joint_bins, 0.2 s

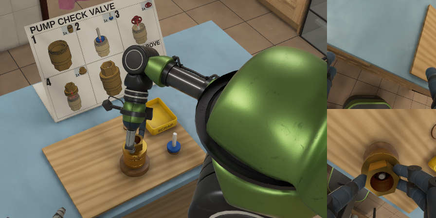R joints -8 25 64 37 -104 70, 578 -92 118, 1 -1 -100, 52 -85 2, 35, tips 0 -28 144, 12 25 146, -12 24 146. L joints 26 -1 84 67 -85 53, 533 256 100, 53 -27 -81, 6 -93 35, 126, tips 0 75 145, 12 -74 147, -12 -74 147. Torso joints 829. Camera -38 517 1128, 46 -53 -71, -73 -68 4

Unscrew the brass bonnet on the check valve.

125 136 116 113 113 94 44 128 114 133 128 138 131 128 138 131 128 128 128 128 128 128 255 128 128 128 128 128 128 128 128 128 128
